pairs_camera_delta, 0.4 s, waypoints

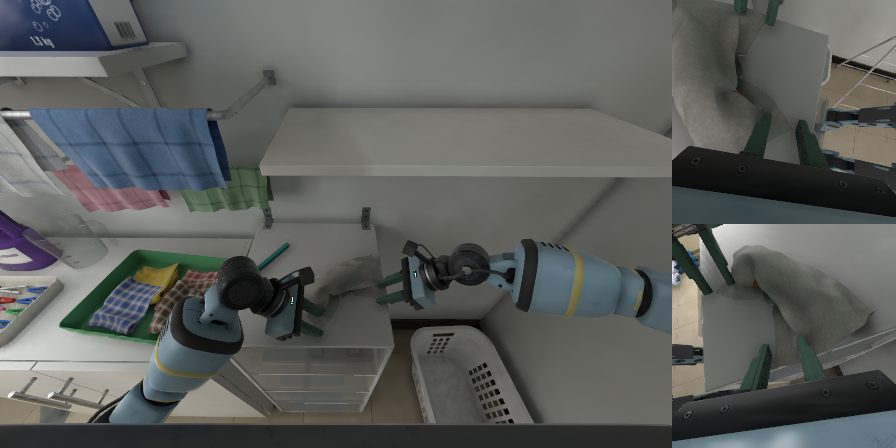R 114 169 556, -70 44 56, 15 -68 72, 35. L -43 220 501, 58 58 57, 2 69 -73, 33. Base. Head 0 43. Camera 1399, 0 -73 -68

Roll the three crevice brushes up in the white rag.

R: position x=+0 y=+0 z=+1 grip=-6 | L: position x=+0 y=+2 z=+2 rotation rx=-0.3 ry=-0.3 rz=+0.3 grip=-4 | base forward=+0 left=+0 turn_left=+0.0 | head pan=-0.1 tilt=+0.0
